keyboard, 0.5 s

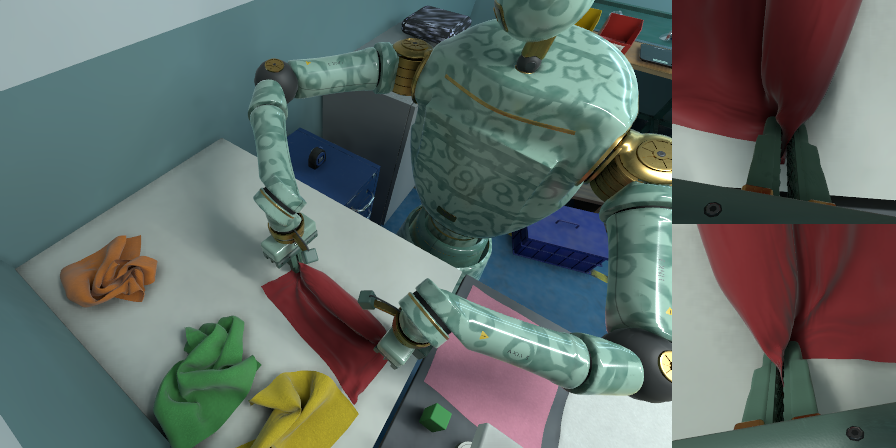R -66 611 345, 8 99 -7, -67 0 -75, 3. L 131 611 174, -9 99 7, 67 0 74, 7. Base. Camera 1405, 3 79 61, 100 -4 0

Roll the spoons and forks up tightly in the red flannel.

R> d5 r12 w3 x2 L> d1 r12 w3 x5
